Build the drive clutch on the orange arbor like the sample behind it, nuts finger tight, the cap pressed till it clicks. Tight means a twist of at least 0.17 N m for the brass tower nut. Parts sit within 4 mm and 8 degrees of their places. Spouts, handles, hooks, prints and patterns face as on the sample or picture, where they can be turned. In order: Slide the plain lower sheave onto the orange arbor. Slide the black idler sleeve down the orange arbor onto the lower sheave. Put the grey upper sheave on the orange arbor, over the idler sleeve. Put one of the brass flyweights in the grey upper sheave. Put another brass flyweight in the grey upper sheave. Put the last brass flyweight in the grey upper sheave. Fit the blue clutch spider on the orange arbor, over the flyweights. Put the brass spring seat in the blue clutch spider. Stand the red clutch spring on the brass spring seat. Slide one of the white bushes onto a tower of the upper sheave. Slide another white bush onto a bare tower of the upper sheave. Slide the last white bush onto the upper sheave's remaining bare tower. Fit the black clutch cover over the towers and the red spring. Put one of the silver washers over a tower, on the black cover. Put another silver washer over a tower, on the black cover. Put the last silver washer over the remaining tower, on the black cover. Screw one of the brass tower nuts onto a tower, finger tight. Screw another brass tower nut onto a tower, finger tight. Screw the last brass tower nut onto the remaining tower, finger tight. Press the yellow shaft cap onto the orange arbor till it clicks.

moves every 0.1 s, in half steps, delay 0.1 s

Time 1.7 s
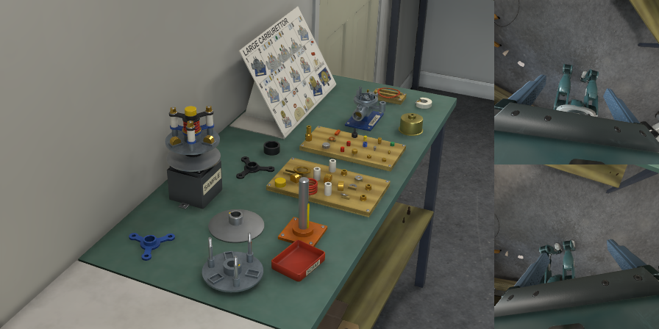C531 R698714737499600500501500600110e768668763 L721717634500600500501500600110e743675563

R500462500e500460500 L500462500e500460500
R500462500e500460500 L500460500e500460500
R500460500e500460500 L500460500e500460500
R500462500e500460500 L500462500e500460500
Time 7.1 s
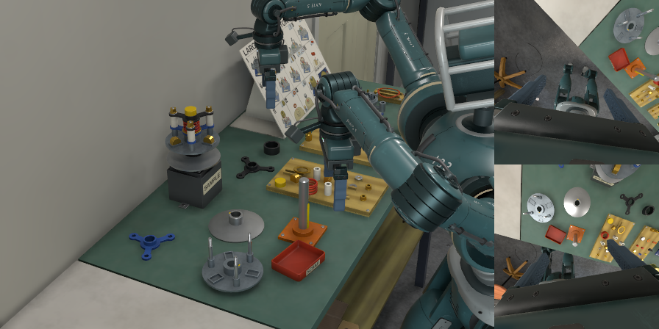C531 R507699661499600500493500600110e575652693 L537702561501600500493500600110e564659491

hold
hold
hold
R500502500500502500460
R497514501499512497460e491510504
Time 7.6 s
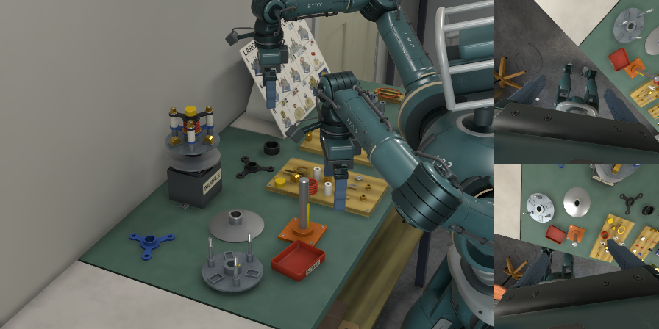C531 R507699661499600500493500600110e575652693 L537702561501600500493500600110e564659491

R494528501500526493460e481518507
R491548504500544488460e476516501
R488562504498558485464e473516498
R489568503496564483500e470530507
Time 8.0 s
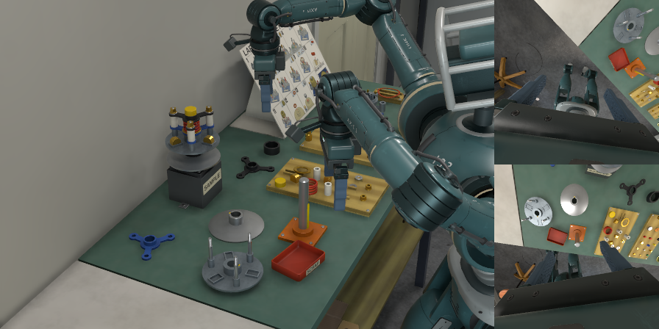C531 R506706661505600499518500598076e570655693 L537702561500600500493500600110e564659491

R487570502493566484500e469534512
R485572502491566485500
R486570501490568486500
R484570499488568488500
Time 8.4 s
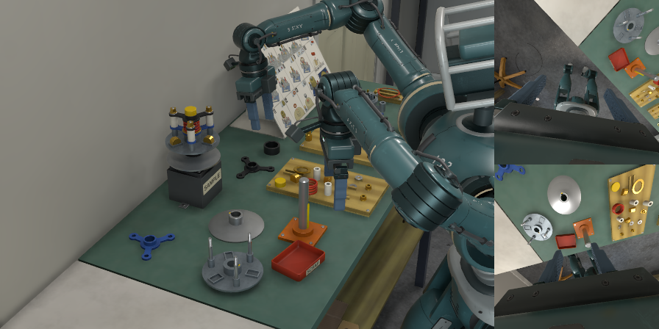C531 R503722662515598488563501578053e564662695 L537702561500600500493500600110e564659491

R482570498487566490500
R481570500485566491500
R481568500484568492500
R478570501484568495500
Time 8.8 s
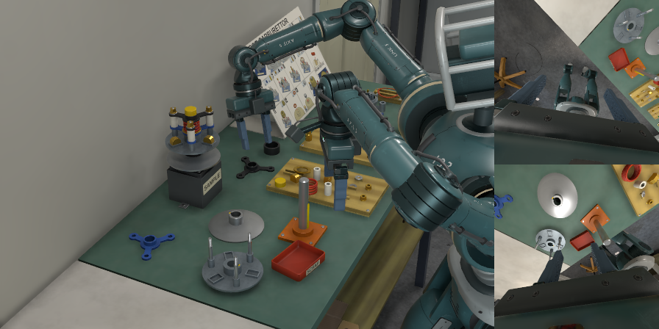C531 R499737662512595471593500538053e563668699 L537702561501600500493500600110e564659491

R478568501482566498500
R477568500483566501500e511522521
R476570501483566501500
R475568503483566504500
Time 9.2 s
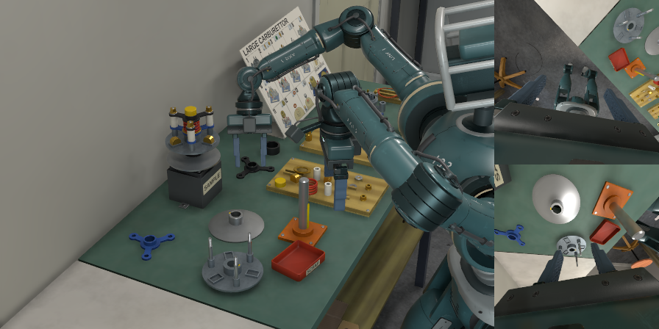C531 R494752662495590457599501489053e564674703 L537702561501600500493500600110e564659491

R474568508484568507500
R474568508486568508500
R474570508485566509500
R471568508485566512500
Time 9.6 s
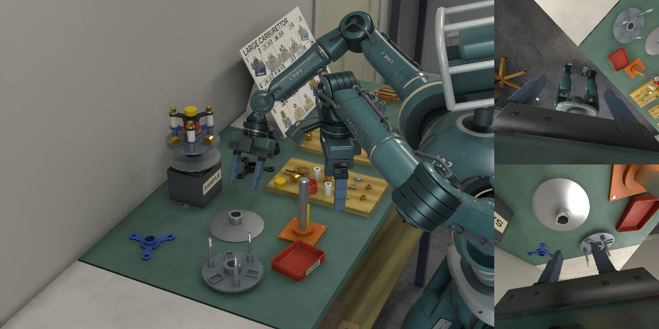C531 R489767663468584455582500442053e565679706 L538702561500600500493500600110e564659491

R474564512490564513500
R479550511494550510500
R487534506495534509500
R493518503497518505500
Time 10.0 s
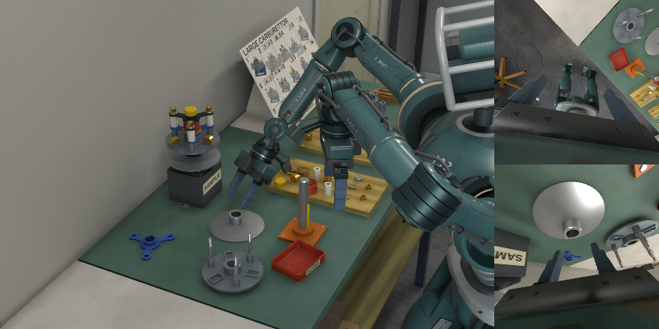C531 R484779665446577467552500414053e559681703 L537702561500600500493500600110e564659491

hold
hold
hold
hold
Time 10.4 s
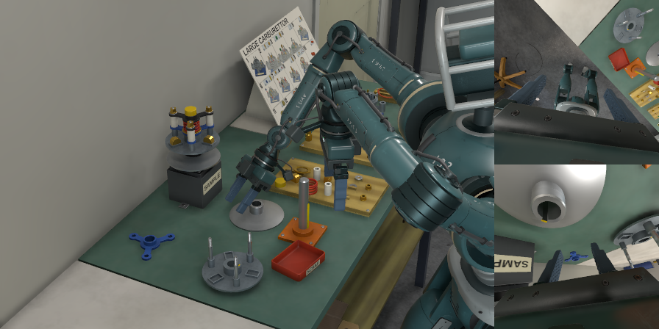C531 R484781665443576469547500412053e558681702 L537702561500600500493500600110e564659491

R512500512502506501500
R528498527502512501500
R551496543500518500500
R562498555500524500500
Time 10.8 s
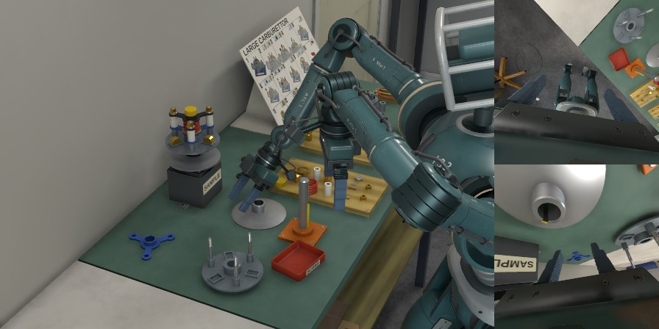C531 R488780669441576473542501409053e562678704 L537702561501600500493500600110e564659491

R555500548502522501500
R538500533503516499500
R520500517
hold
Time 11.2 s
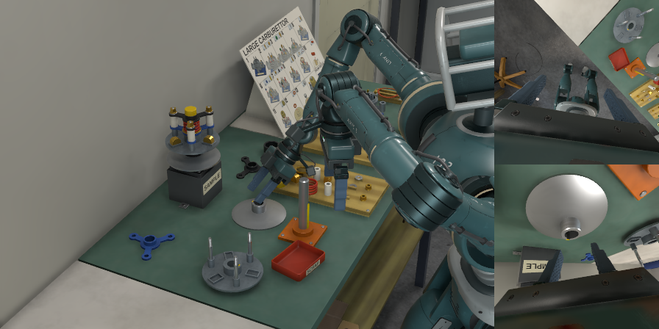C531 R499780677438576482529501404053e568674706 L537702561501600500493500600110e564659491

hold
hold
R502514501
R503528502
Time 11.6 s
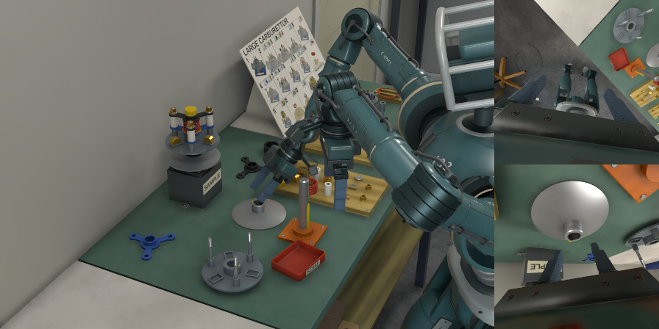C531 R499781678438576482529501404053e567675706 L537702560500600500493500600110e564659491

R503540502
R502542501
R502536501
R503524499
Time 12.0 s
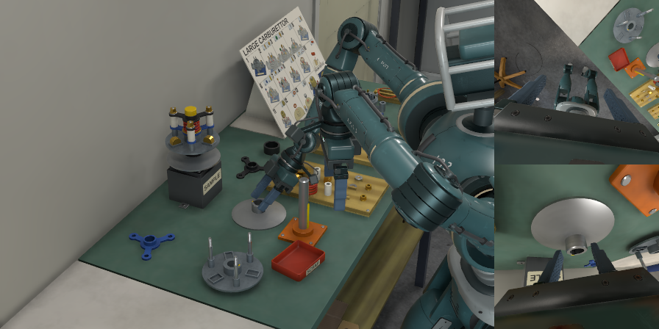C531 R500790678438576482529501404053e565682708 L537702561500600500493500600110e564659491

R500512500
hold
R500500500
R501500498498500499500
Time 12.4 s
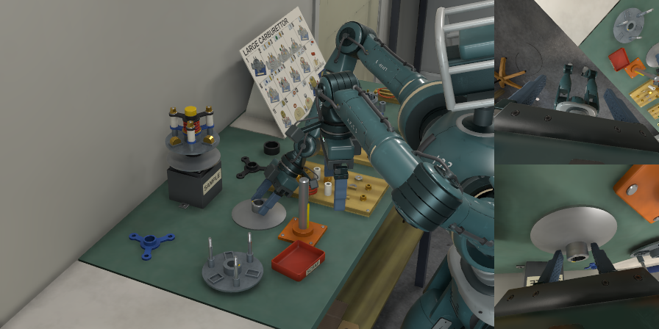C531 R499791678438576482529501404053e565684708 L537702561500600500493500600110e564659491

hold
hold
R500500500500500500460
R500500500500500500460
